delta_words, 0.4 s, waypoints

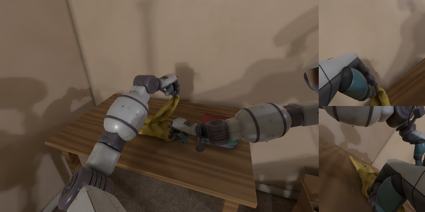R 34 534 654, -40 84 37, -61 -55 57, 0, tips 30 54 100, 26 60 153, 8 54 93. L 67 376 839, 30 84 45, -48 54 -69, 0, tips 21 -50 154, 30 -68 156, 6 -63 155. Base. Camera 551, -3 48 88, 100 5 0

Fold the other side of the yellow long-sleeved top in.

R down 3 tipaway 0t501501500i500501500m500500500 L right 11 near 1 cw 1t502482494i499513495m501507497 B500500500
